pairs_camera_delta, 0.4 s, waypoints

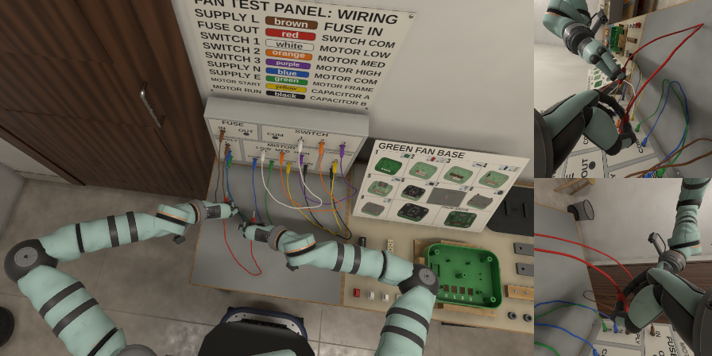R -43 128 998, -16 -29 94, -98 -5 -19, 1, tips 15 29 90, 15 47 91, 6 38 53. L -116 72 1004, 10 -26 96, -99 -6 9, 1, tips 16 -28 90, 17 -47 91, 6 -38 53. Base. Camera 1146, 0 -36 -93

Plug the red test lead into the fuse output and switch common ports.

R: position x=+30 y=-77 z=-35 rotation rx=-3.0 ry=-7.4 rz=+5.8 grip=-1 thumb thumb_x=+0 thumb_y=+7 thumb_z=-3 index index_x=+1 index_y=-8 index_z=-4 middle middle_x=+0 middle_y=+0 middle_z=-1 | L: position x=+20 y=-55 z=-33 rotation rx=-0.2 ry=+0.2 rz=+0.1 grip=-1 thumb thumb_x=+1 thumb_y=-8 thumb_z=-4 index index_x=+0 index_y=+7 index_z=-4 middle middle_x=+0 middle_y=+0 middle_z=+0 | base forward=+0 left=+0 turn_left=+0.0
